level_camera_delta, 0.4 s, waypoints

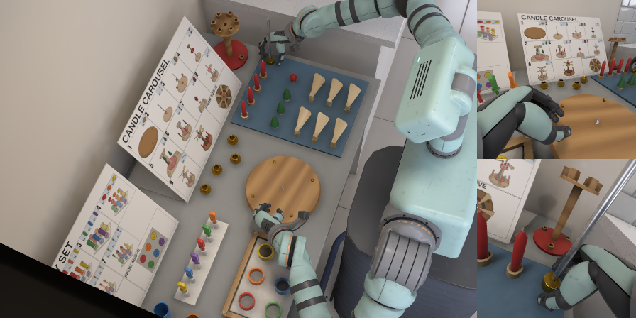R -25 1628 1185, -21 93 -29, -81 0 58, 42, tips 13 12 104, 18 67 105, 4 67 105. L -30 1582 665, 24 72 65, 94 0 -35, 16, tips 13 -25 105, 18 -54 105, 3 -54 105. Base. Camera 2453, -7 89 46, 100 8 0

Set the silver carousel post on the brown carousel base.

R500500500500500500485t500507500i500492500m500492500 L500500500500500500499t500500500i500501500m500500500 B500500500
